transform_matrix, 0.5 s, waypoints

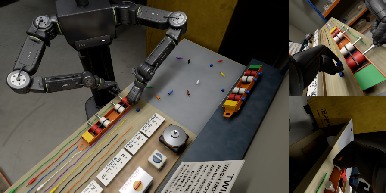R 359 46 889, 49 29 -82, -51 86 0, 0, tips 12 35 104, 16 44 106, 5 36 58, -8 34 51, -18 33 46. L 468 112 924, -1 -1 -100, -52 85 0, 4, tips 12 -28 104, 13 -51 105, 6 -38 53, -8 -35 47, -18 -35 43. Base. Camera 1046 -39 1748, -57 22 -79, 35 94 1
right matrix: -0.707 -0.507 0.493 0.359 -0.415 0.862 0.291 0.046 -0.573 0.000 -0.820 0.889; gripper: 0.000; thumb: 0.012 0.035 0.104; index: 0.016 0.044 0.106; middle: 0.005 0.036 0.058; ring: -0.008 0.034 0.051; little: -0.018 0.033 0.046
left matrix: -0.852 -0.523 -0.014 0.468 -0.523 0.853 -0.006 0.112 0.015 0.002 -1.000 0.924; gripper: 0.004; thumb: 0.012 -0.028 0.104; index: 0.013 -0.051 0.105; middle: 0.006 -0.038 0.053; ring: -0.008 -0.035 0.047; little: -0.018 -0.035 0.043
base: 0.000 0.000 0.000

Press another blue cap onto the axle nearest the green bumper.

right matrix: -0.707 -0.507 0.493 0.358 -0.416 0.862 0.291 0.047 -0.572 0.001 -0.820 0.889; thumb: 0.013 0.040 0.103; index: 0.016 0.040 0.104; little: -0.018 0.033 0.047
left matrix: -0.856 -0.517 -0.015 0.467 -0.517 0.856 -0.009 0.111 0.017 0.000 -1.000 0.920; gripper: 0.000; thumb: 0.015 -0.048 0.097; index: 0.016 -0.032 0.097; ring: -0.008 -0.034 0.048
base: 0.000 0.000 -0.001
